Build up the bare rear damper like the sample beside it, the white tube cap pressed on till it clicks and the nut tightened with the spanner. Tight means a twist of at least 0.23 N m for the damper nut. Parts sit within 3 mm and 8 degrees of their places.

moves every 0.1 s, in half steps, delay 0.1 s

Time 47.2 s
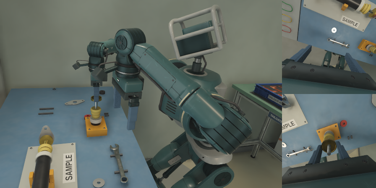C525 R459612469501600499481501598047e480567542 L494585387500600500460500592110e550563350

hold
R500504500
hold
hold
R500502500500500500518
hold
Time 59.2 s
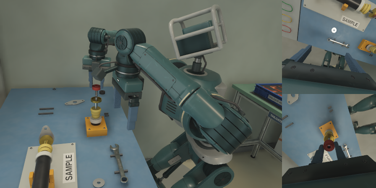C525 R459598469500600500600500505035e483559540 L494585387500600500460500592110e550563350

R500510502502500498500
R498510502
R500510500
R500510500
R500512500
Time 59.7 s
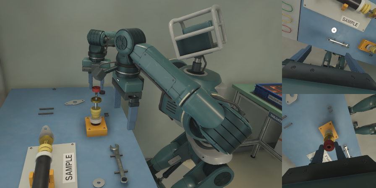C525 R459601470501600500600499505035e483560540 L494585387500600500460500592110e550562350

R500512500
R500512500
R500510500
R500510500e502498504
R500510500
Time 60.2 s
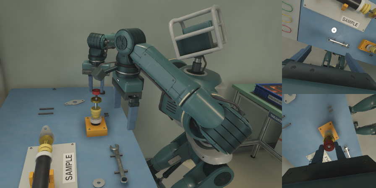C525 R459604470501600500600499505035e482561540 L494585387500600500460500592110e550563350

R500510500
R500510500
R500510500
R500512500
R500512500
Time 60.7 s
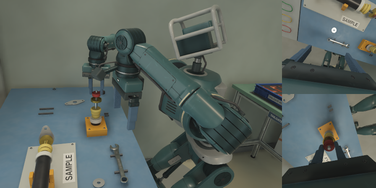C525 R459607470501600500600499505035e482561541 L494585387500600500460500592110e550563350

R500510500
R500510500
R500510500
R500510500
R500510500
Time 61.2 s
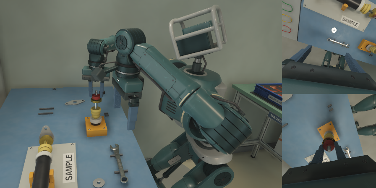C525 R459610470501600500600499505035e481563541 L494585387500600500460500592110e550563350

R500510500
R500512500
R500510500
hold
hold
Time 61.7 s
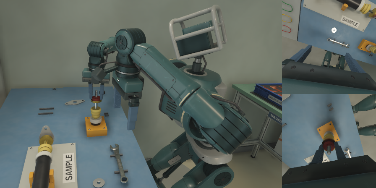C525 R459612469501600500600499505035e481564541 L494585387500600500460500592110e550563350

R500502500500500500519
R500500500
hold
hold
hold
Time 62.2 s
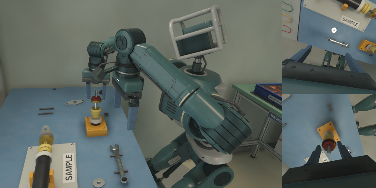C525 R459612470501600500600499505054e481564542 L494585387500600500460500592110e550563350

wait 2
R500476500
R498450502500500500521
R495438507500502500500
R490444515500506500500
R472486539500516500500
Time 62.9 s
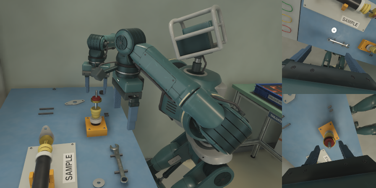C525 R459603470501600500600499505066e482561541 L494585387500600500460500592110e550563350

R455530566500526500500
R446554577500530500500
R446556577500530500500e502526556
R446556577500530500500
R446556577500530500500
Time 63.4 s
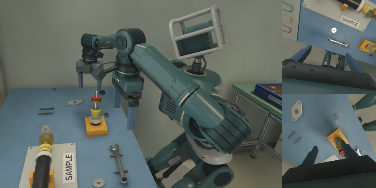C525 R448609486501600500598499482075e483565553 L494585387500600500460500592110e550563350

R448556576500528500500
R448554574500528500500
R448554574500530502500
R446554577500530502500
R446554575500530500500
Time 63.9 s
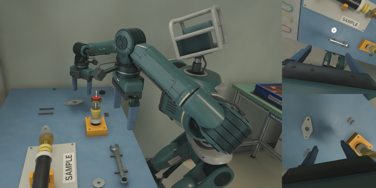C525 R434625508501600500590499456075e484573564 L494585387500600500460500592110e550563350

R448552574500530500500
R453548568502526502500
R460540557502522502500e498514504
R470528540500516502500
R484516522500508502500
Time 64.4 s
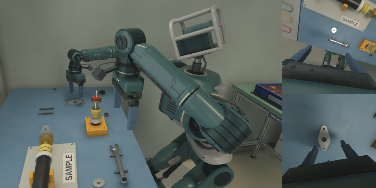C525 R421638527501600500575500434075e484580568 L494585387500600500460500592110e550563350

R493508509
hold
R500500500500500500500
hold
hold
R500518498
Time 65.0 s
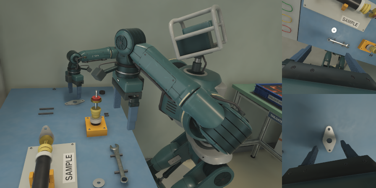C525 R419640530500600500573500431075e484581568 L494585387500600500460500592110e550563350

R500538498500502500500
R500546498
R500540498
R500530498
R500522500
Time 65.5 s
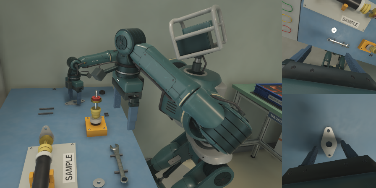C525 R419650529500600500572500431075e483585568 L494585387500600500460500592110e550563350

hold
hold
hold
R500500500500500500460
R500500500500500500460
R500500500500500500460
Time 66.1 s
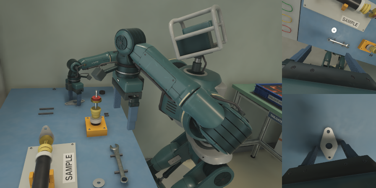C525 R419652530500600500572500431073e483586568 L494585387500600500460500592110e550563350

R500500500500500500460
R500500500500500500460
R500500500500500500490
R500500500500500500490
R500500500500500500490
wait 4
R502480496
R505458489500498500500
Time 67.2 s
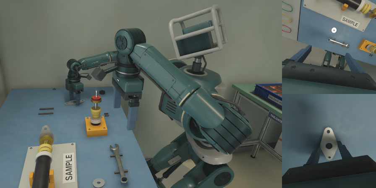C525 R419652530500600500572500431055e483586568 L494585387500600500460500592110e550563350

R513446474500484500500
R523446457500472500500
R528448446500466500500
R532450442500464498500
R533452440500464498500
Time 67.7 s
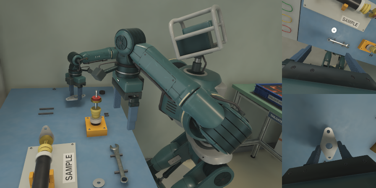C525 R423639521500600500583500444055e483581567 L494585387500600500460500592110e550563350

R531452440500464500500e497470476
R531452440500464500500
R534452442500464500500
R532452442500464500500
R531452440500464500500
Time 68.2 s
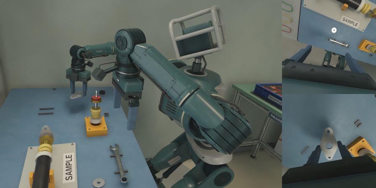C525 R431626505500600500597500476055e482574561 L494585387500600500460500592110e550563350

R531454440500464500500
R531452440500464498500
R531452440500464498500
R532452442500464500500
R531452440500464500500
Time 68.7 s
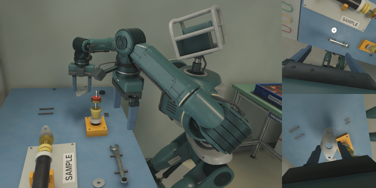C525 R440613488500600500599500510055e481568550 L494585387500600500460500592110e550563350

R531452440500466500500
R530456444500468500500
R527460451500470500500
R518472464500478500500e507480469
R512482479500486500500
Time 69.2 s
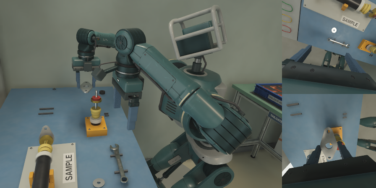C525 R448600472500600500591499541055e481562538 L494585387500600500460500592110e550563350

R505492491
hold
hold
hold
hold
R522504499498498500500
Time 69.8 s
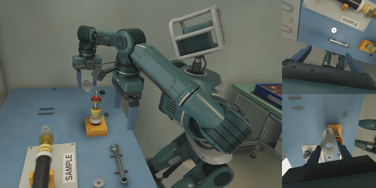C525 R449598470500600500588500547055e482560535 L494585387500600500460500592110e550563350

R544508501
R548514501500498498500
R538522500500498496500
R522532499
R508536501
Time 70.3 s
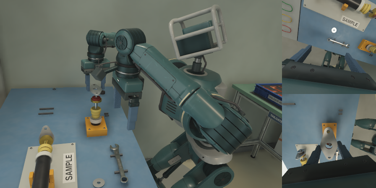C525 R459602469501600499587499548055e482561540 L494585387500600500460500592110e550563350

R502534500
R500526500500498500500
R500514500
hold
hold
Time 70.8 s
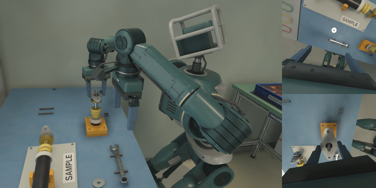C525 R459608469502600499587499549055e481564541 L494585387500600500460500592110e550563350

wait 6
R498502502500500502500
R498506502
R500508502
R500506500
hold
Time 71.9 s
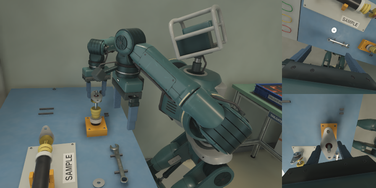C525 R459610470501600499587500549055e480565542 L494585387500600500460500592110e550563350

R500502500
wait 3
R500502500500500500518
R500500500
hold
hold
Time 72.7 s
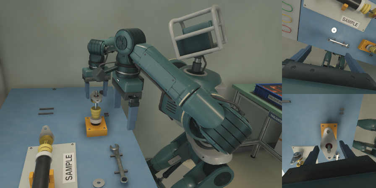C525 R459610470501600499587500549072e480565542 L494585387500600500460500592110e550563350

hold
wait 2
R500476500
R498454502500502500482
R500448516
R498462536500500500500
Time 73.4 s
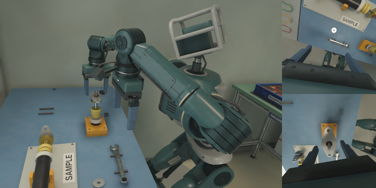C525 R459605470501600499587500548073e481563541 L494585387500600500460500592110e550563350

R493492565500498500500
R492526586e513516581
R491542596500498500500
R493542595500498500500
R493542597
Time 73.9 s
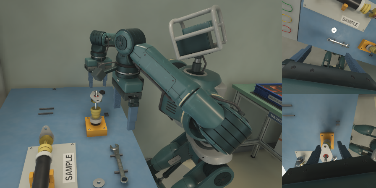C525 R458605488500600499587501549055e485564558 L494585387500600500460500592110e550563350

R493540595502498498500
R491542596
R491542596500498500500
R493540597500498500500e544530567
R493540595502498500500e547526561
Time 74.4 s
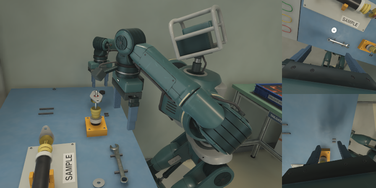C525 R456616515500600499586500551055e493575579 L494585387500600500460500592110e550563350

R491540594502498500500
R491540594500498500500
R491540596500498500500
R491540596
R491542596500498502500
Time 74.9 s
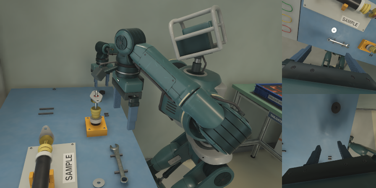C525 R454627541500600499585500552055e507584594 L494585387500600500460500592110e550563350

R491540594
R494536585502498500500
R494530571502498500500
R494520549
R497512529
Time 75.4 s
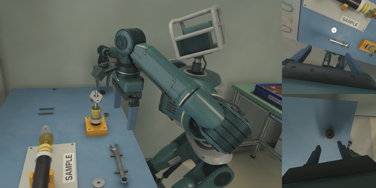C525 R452638565500600500584500554055e518590602 L494585387500600500460500592110e550563350

R499504512
hold
hold
hold
hold
R496520500
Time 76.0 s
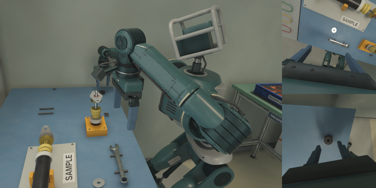C525 R452639569500600500584500554055e519591602 L494585387500600500460500592110e550563350

R494538503
R496544502
R498540500498500500500e502498500
R498532500e500496500
R498520500e500500500
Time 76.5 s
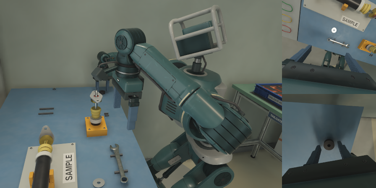C525 R451649569500600500584500554055e519592602 L494585387500600500460500592110e550563350

R502512500e500502500
Re500502500
hold
R500500500500500500460
R500500500500500500460
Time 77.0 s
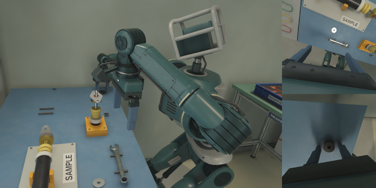C525 R451651569500600500584500554055e519592602 L494585387500600500460500592110e550563350

R500500500500500500460
R500500500500500500460
R500500500500500500464
hold
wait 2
R499478494
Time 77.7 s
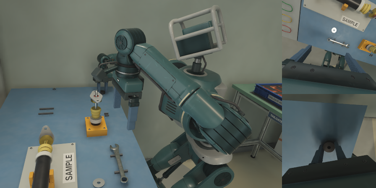C525 R451651569500600500584500554035e519592602 L494585387500600500460500592110e550563350

R500456484
R505446457
R508448433
R511448416
R512452408
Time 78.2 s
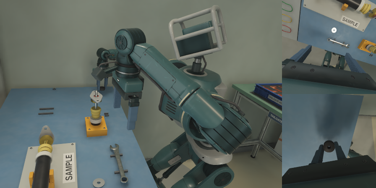C525 R452639558500600500584500554035e516590601 L494585387500600500460500592110e550563350

R511452406
R511452404
R511452404502498500500e451466457
R511452404e450460449
R511452404500500500500e451460443
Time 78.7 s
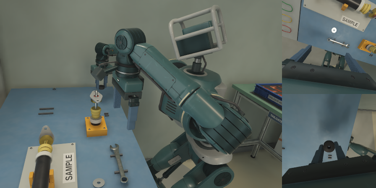C525 R454625532500600501584500555035e503582591 L494585387500600500460500592110e550563350

R511454406e457462442
R511452404
R509452404
R509452404
R509452406500500500500
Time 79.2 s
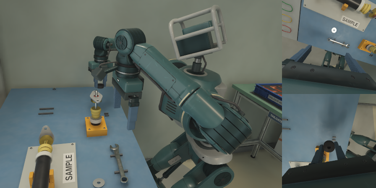C525 R457612505500600500584500555035e491572574 L494585387500600500460500592110e550563350

R511452406
R511454406e483460417
R508458414
R508462427
R506474449
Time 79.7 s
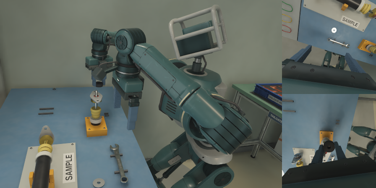C525 R460600481501600500584499555035e484562552 L494585387500600500460500592110e550562350

R503486471
R501496490
hold
R500500500
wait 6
R496504484
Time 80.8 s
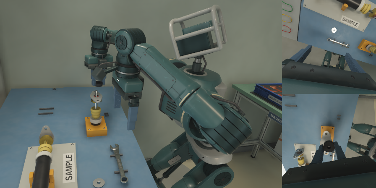C525 R460597475500600500584500555035e483560545 L494585387500600500460500592110e550563350

R493506471
R495508472498500500500
R496504482
R499502490
R500500496
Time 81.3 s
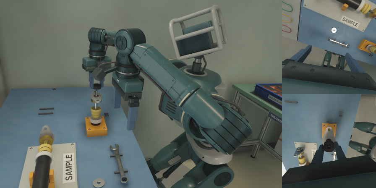C525 R459599470500600499584500555035e482560541 L494585387500600500460500592110e550563350

hold
hold
hold
hold
R500502500500500498500
R500506500
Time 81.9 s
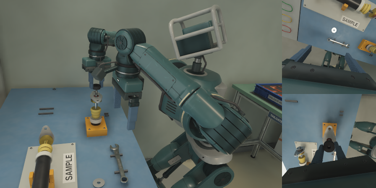C525 R459599470500600499584500555035e482560540 L494585387500600500460500592110e550563350

R502510500
R502512500
R500510500
R500510500
R500512500
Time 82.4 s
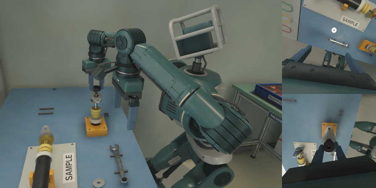C525 R459601470501600499584500555035e482561541 L494585387500600500460500592110e550563350

R500512500
R500510500
R500510500
R500512500
R500512500
